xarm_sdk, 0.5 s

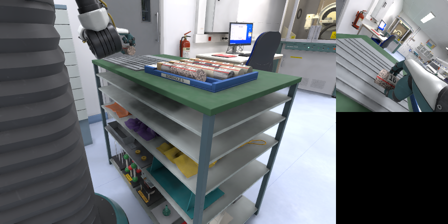R 361 -467 970, 8 -41 -91, 19 -89 41, 42, tips 15 18 124, 23 75 125, 6 75 125, -10 40 59, -21 41 53. Base. Camera -644 -159 1060, 80 -45 -41, -49 -87 1
arm.set_servo_cartesian([361.4, -467.2, 970.4, 155.6, 0.1, 12.0])
arm.set_gripper_position(372)
arm.move_thumb(14.9, 18.0, 124.5)
arm.move_index(23.5, 74.9, 125.0)
arm.move_middle(6.1, 75.1, 124.8)
arm.move_ring(-9.6, 40.0, 58.7)
arm.move_little(-21.0, 40.7, 53.1)
base.move(0.0, 0.0, 0.0)

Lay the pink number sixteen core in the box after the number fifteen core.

arm.set_servo_cartesian([375.1, -484.7, 987.2, 170.8, 0.1, 34.3])
arm.set_gripper_position(243)
arm.move_thumb(17.6, 53.8, 113.2)
arm.move_index(21.8, 57.2, 121.0)
arm.move_middle(5.5, 58.3, 119.6)
arm.move_ring(-10.6, 41.4, 56.7)
arm.move_little(-21.3, 41.9, 51.4)
